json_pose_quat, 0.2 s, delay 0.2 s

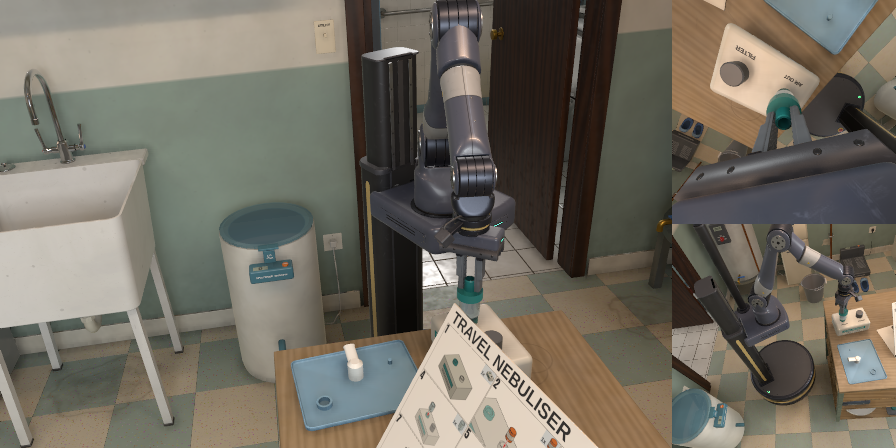R 438 -239 164, 0 0 -100, -86 -50 0, 21. Base. Camera 1190 -926 834, -78 42 -47, 51 86 -7
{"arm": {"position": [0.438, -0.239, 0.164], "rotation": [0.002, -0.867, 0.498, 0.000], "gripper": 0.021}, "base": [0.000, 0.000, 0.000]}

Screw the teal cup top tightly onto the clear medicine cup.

{"arm": {"position": [0.439, -0.239, 0.155], "rotation": [0.001, -0.867, 0.498, -0.002], "gripper": 0.000}}
